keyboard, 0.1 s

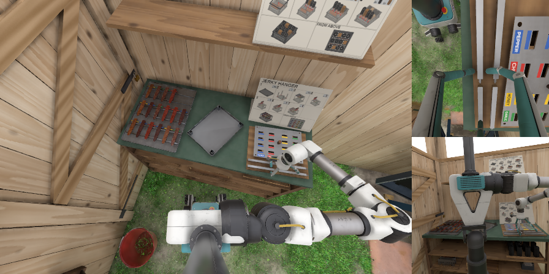R 407 1062 265, 1 100 1, 64 -1 77, 109, tips 0 -22 200, 19 11 200, -119 69 177. Base. Camera 1084, -1 91 42, 100 1 0

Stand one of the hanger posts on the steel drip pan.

> x4 thumb 0 2 1 index -1 0 1
